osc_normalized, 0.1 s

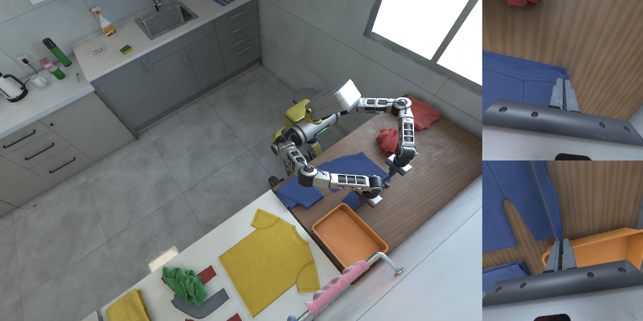R 537 -105 121, 7 -1 -100, 100 0 7, 5. L 504 183 55, 6 0 -100, 100 0 6, 3. Base. Camera 626 -721 1345, -49 18 -86, 55 82 -14

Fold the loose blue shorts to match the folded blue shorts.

[-0.047, 0.000, 0.049, -0.003, -0.022, 0.000, 0.93, -0.026, -0.001, 0.029, -0.004, -0.028, -0.001, 0.92, 0.000, 0.000, 0.000]
